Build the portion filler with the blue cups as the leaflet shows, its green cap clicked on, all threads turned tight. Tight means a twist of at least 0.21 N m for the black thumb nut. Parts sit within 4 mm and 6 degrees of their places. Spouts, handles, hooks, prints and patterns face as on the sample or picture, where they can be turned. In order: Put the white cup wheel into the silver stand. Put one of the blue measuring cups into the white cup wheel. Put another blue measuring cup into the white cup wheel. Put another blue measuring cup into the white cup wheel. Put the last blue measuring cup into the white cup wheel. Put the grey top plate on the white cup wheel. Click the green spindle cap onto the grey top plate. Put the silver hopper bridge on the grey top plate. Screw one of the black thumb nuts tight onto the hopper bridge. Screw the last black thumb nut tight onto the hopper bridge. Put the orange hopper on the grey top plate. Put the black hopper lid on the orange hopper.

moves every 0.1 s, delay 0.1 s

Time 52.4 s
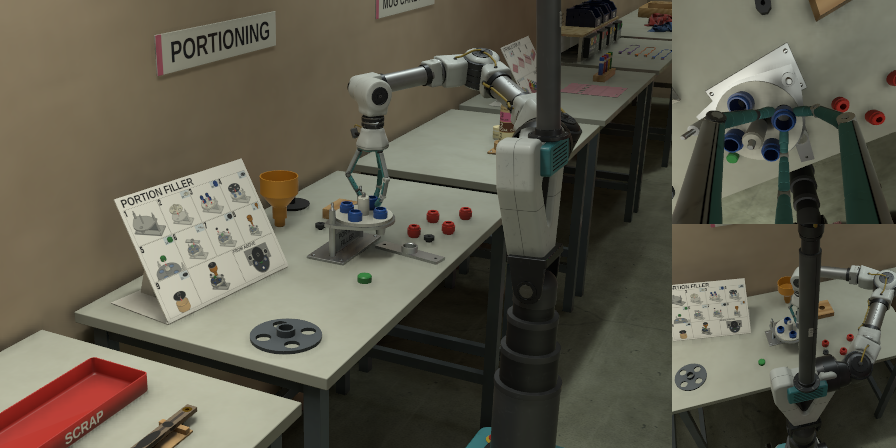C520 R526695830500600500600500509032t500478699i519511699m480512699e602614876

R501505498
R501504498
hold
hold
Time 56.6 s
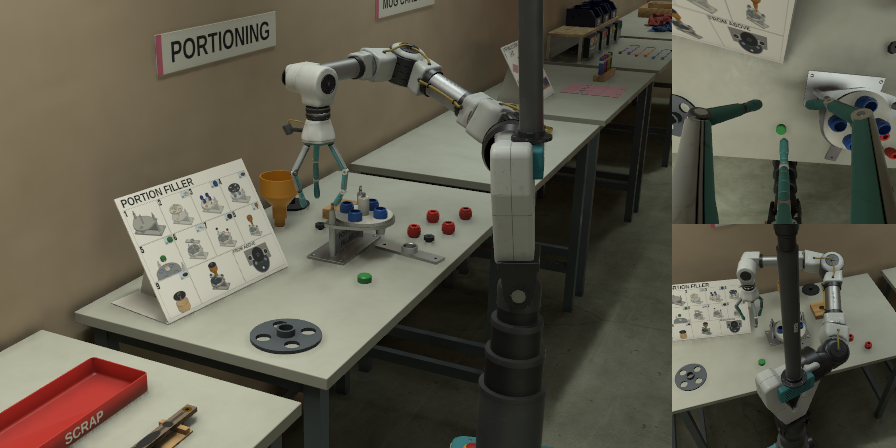C520 R490678779501600499578500563076t500456699i538522700m462522700e543607849

B513518580
B512517576
B511515570
B510513563
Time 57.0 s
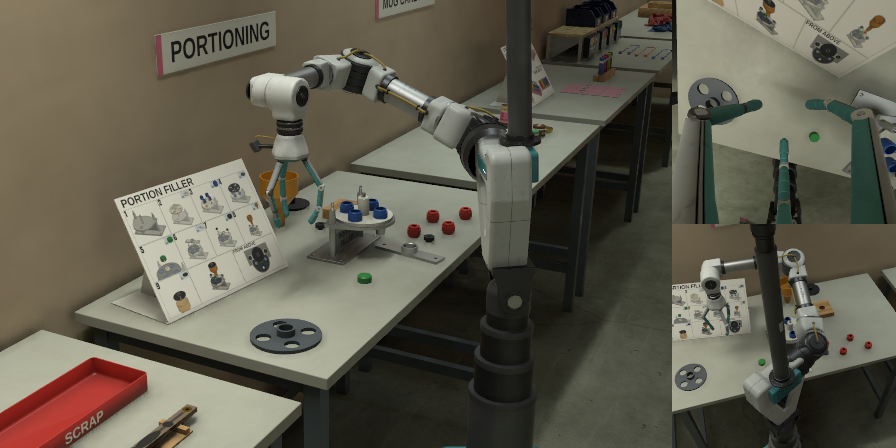C520 R476678744501600500561500579076t500456699i538522700m462522700e513607825

B509512554
B507509543
B505507531
B503504519
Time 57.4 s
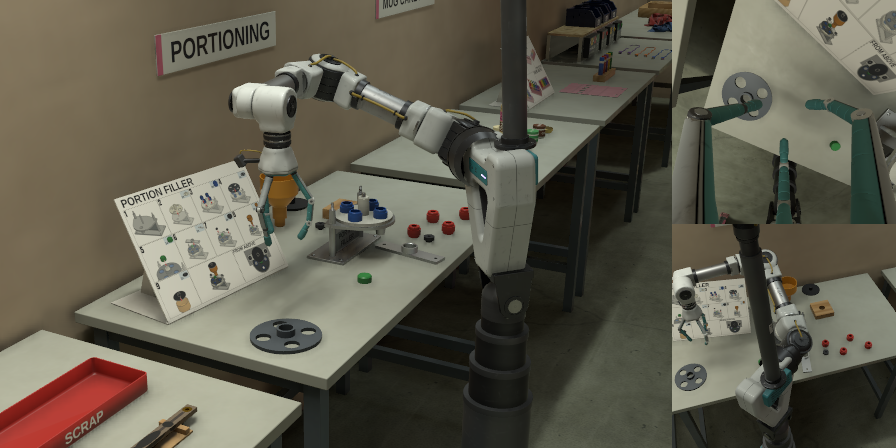C520 R471678718501600500548500588076t500456699i538522700m462522700e495607804

hold
hold
hold
hold
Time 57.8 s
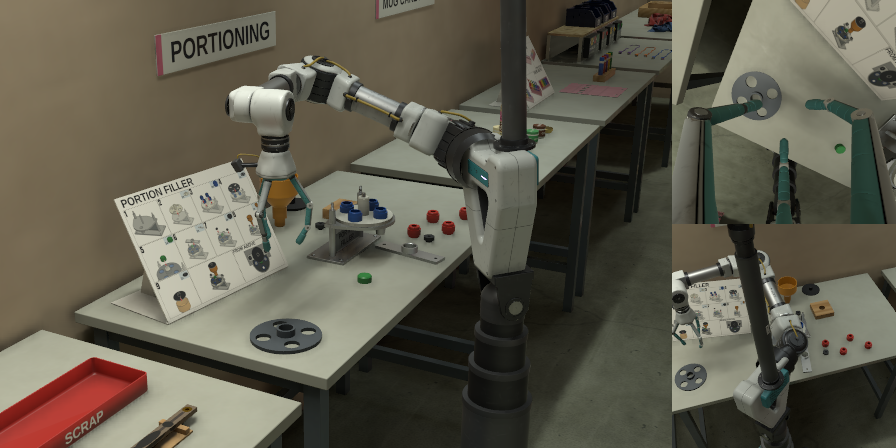C520 R471678713501600500545500589076t500456699i538522700m462522700e492607800

hold
hold
hold
hold
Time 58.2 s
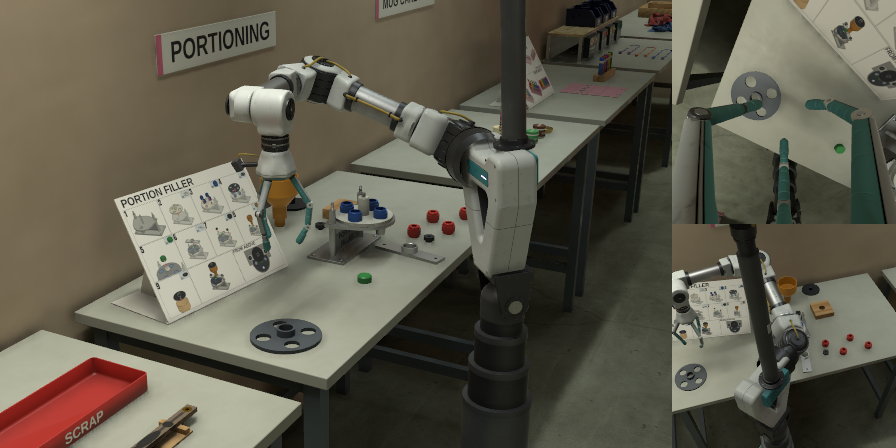C520 R471678714501600500545500589076t500456699i538522700m462522700e492607800

hold
R503508493
R504519486
R506535476
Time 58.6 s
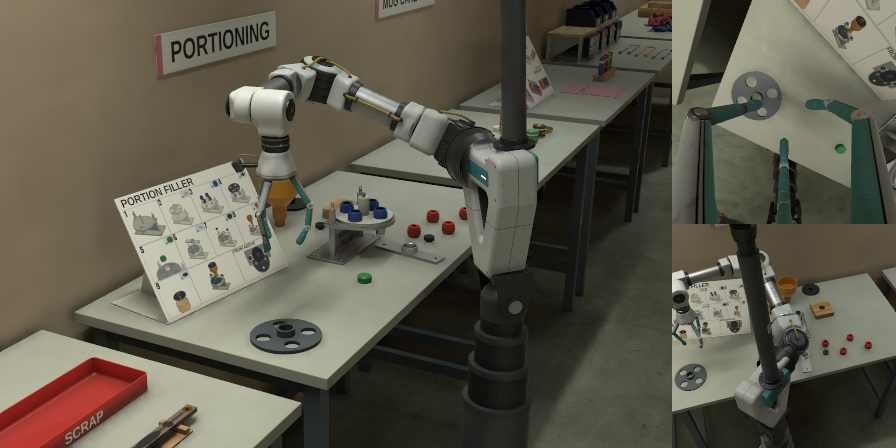C520 R472681712501600500545500589076t500456699i538522700m462522700e491608798

R508547468
R509556463
R510560460500501501500e484523462
R509560461
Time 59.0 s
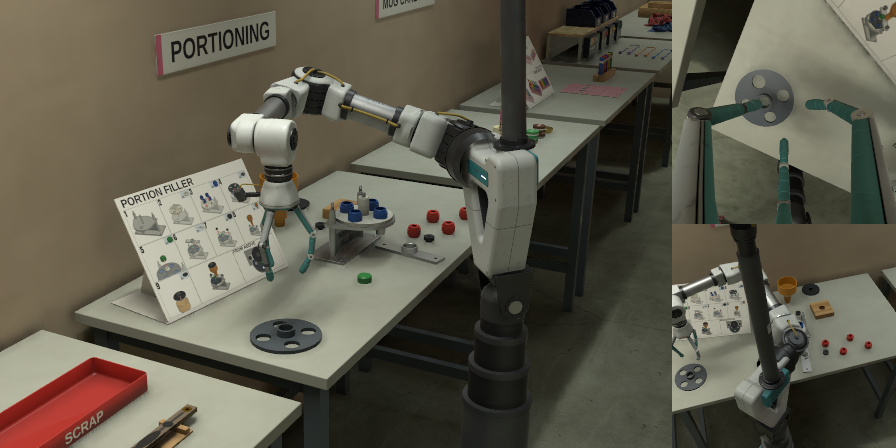C520 R473695703501600500545500589076t500456699i538522700m462522700e487612792

R509556464
R507546474
R506533483
R503519491
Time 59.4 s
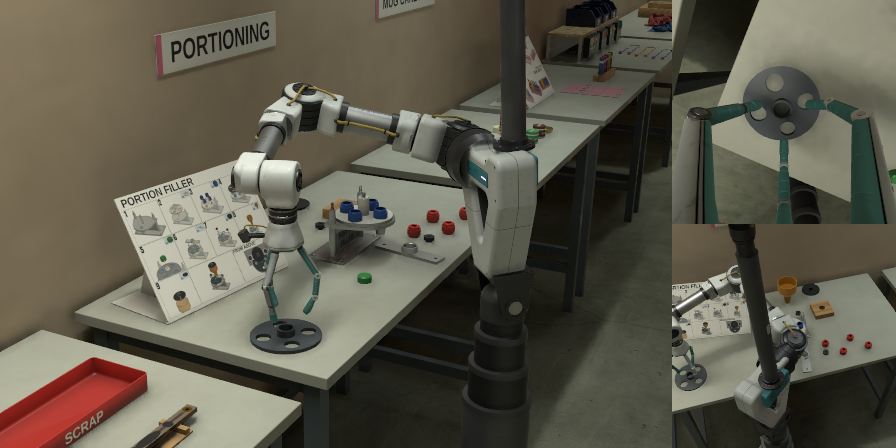C520 R476712692500600500545500589076t500456699i538522700m462522700e483620779

R502509496
hold
R501501499
hold
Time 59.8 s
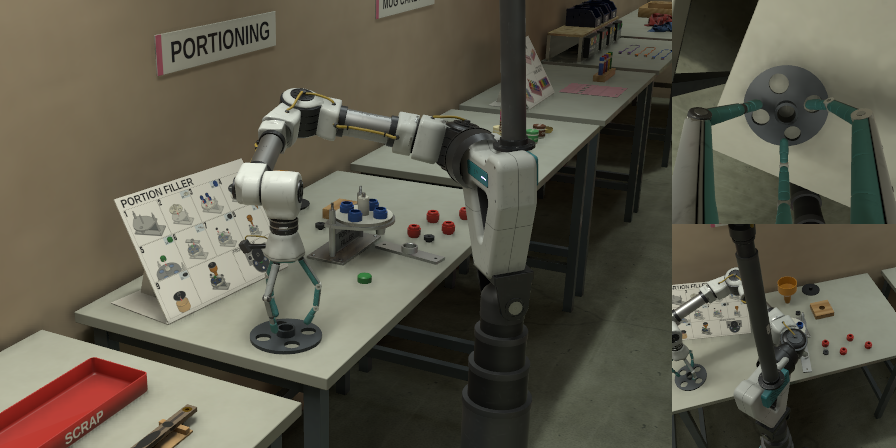C520 R476716691500600500546500589076t500456699i538522700m462522700e482622777

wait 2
R502503501501500500500t500503500i497498500m503498500
R502507503t500505500i496497500m505497500
R502511503t500505500i495497500
R501513502t500505500i495497500m505497500
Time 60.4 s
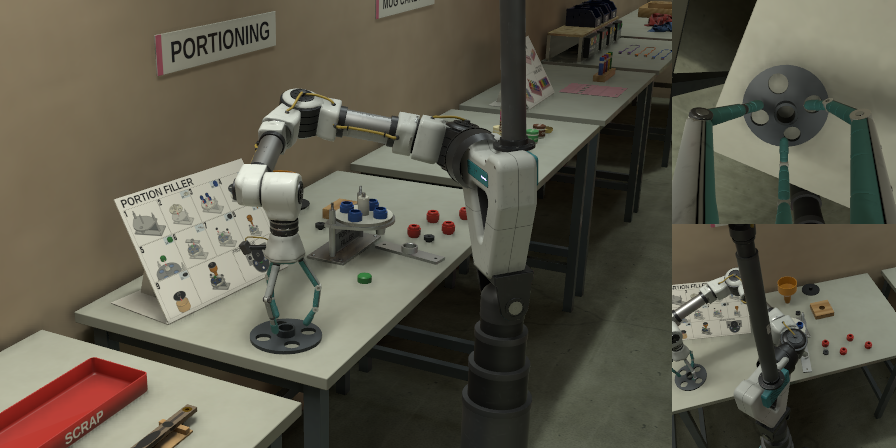C520 R476718691500600501545500589068t500460699i535520700m465520700e482623777

R501511501t500505500i495497500m505497500
R501508500t500505500i495497500m505497500
Rt500505500i495497500m505497500
Rt500505500i495497500m505497500
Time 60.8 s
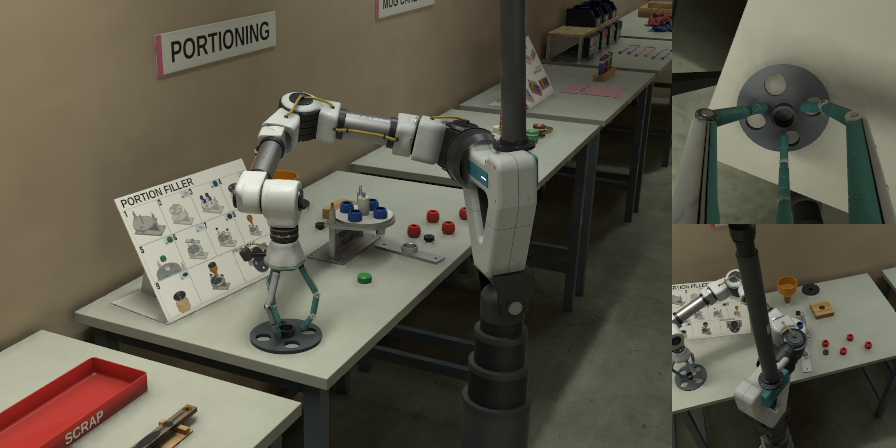C520 R476721692500600501546499589056t500465699i529517700m470517700e482625777

R501500499t500505500i495497500m505497500
Rt500505500i495497500m505497500
Rt500505500i495497500m505497500
Rt500505500i495497500m505497500
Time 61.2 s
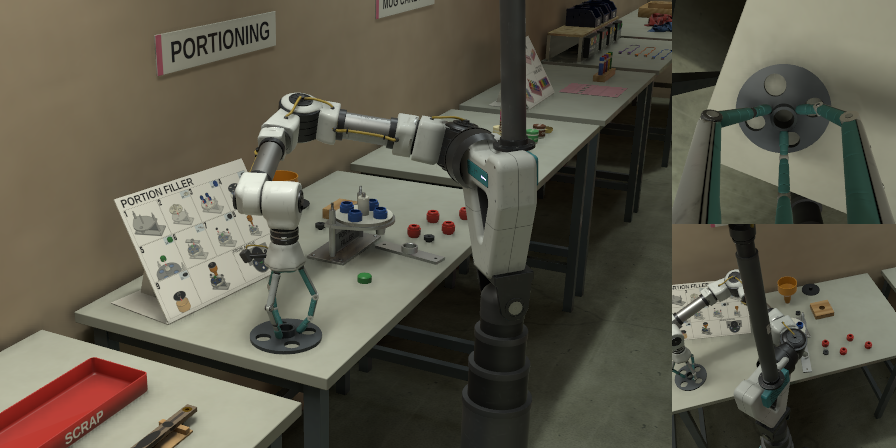C520 R476722692500600501546499589041t500472699i523513700m477513700e482625777

Rt500505500i499499499m505497499
Rt500509497i487492495m513493495
Rt500519493i473485489m525485489
Rt500520493i472484489m526485489
Rt500518494i474485490m524486490
Rm524486491
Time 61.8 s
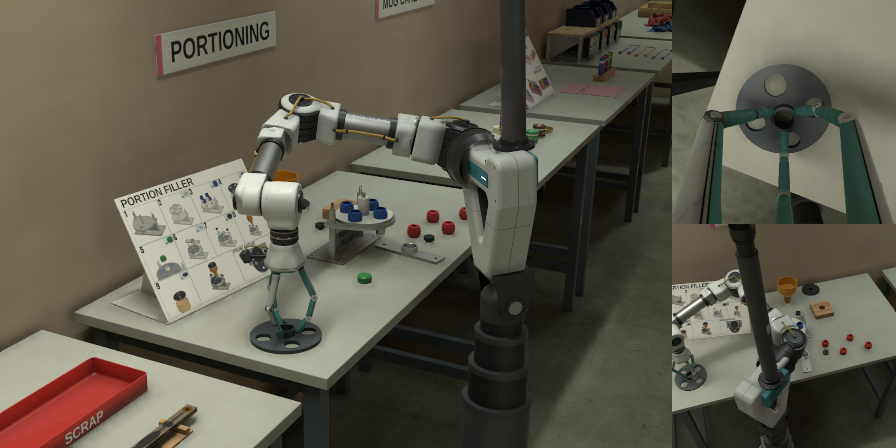C520 R476722692500600501546499589034t500476698i520512699m481512699e482625777

R501493500500501500500
R502484500500503500500t500518495
R502469500500508500500
R503454500500514500500
R504442500500519500500t500519494i472484489m526485489e508469508
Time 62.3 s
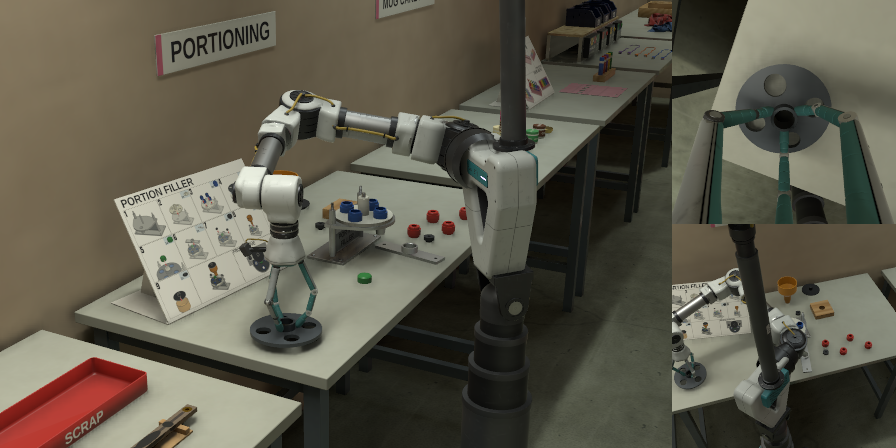C520 R476717692500600501550499587034t500477698i521512699m481512699e482624778

R505435499500522500500t500522493i469482487m529483487e510464507
R505433500500524500500t500524492i466480485m532481486
R505432500500525500500t500526491i464480484m534480484
R505433500500524500500
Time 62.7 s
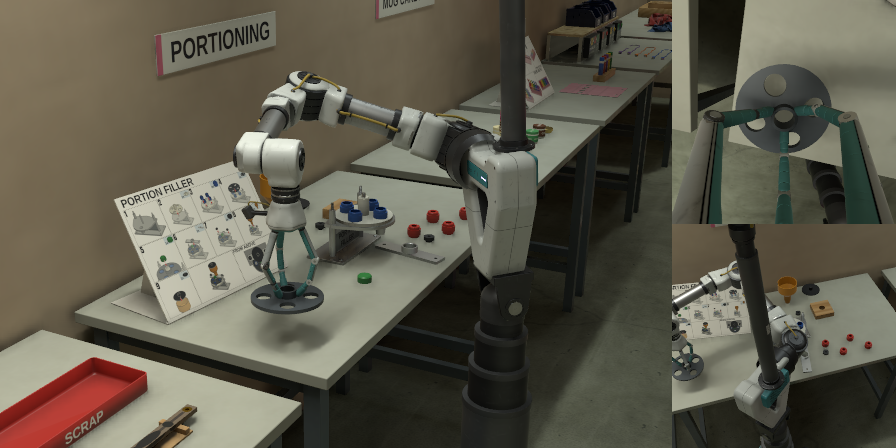C520 R477697692500600500569500572033t500477698i520512699m481512699e485613779

R505436500500523500500
R505444500500520500500
R504457500500516500500
R503471500500510500500
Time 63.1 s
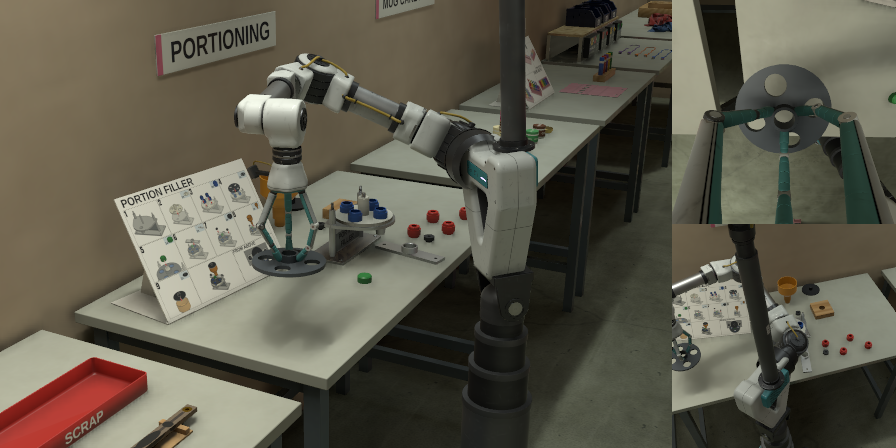C520 R478677692500600500585500553033t500477698i520512699m481512699e489603781

hold
hold
hold
hold
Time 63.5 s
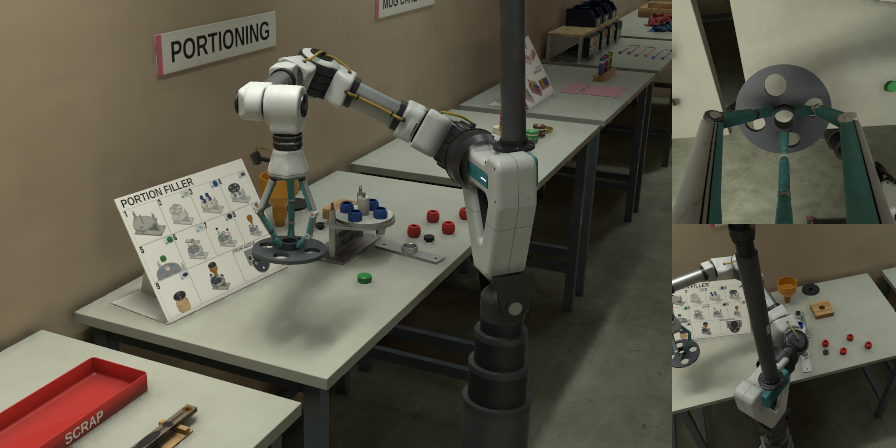C520 R479672693500600500588500547033t500477698i520512699m481512699e490600781

hold
B498496499
B493489497
B488480495
B483472493
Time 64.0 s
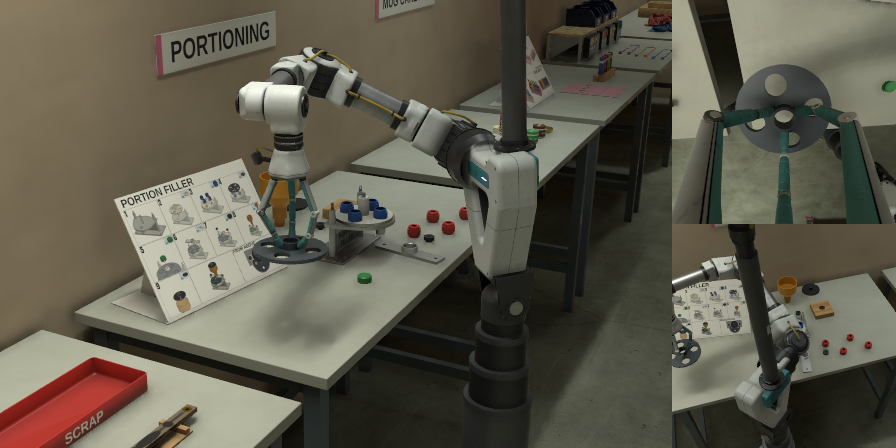C520 R480672695500600500588500547033t500477698i520512699m481512699e491600783

B479464490
B475457488
R501498503 B471452487
B468448486
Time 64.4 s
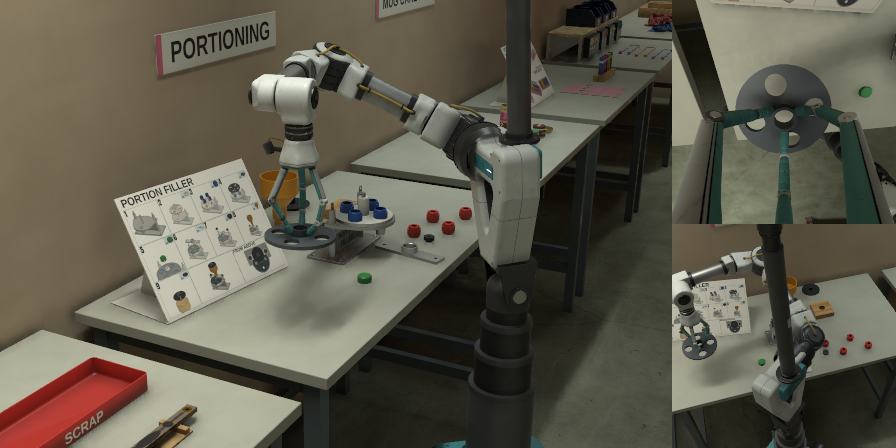C520 R484672716500600500590500544033t500477698i520512699m481512699e498600803

B465444485
B464441484
B462438483
B462437482
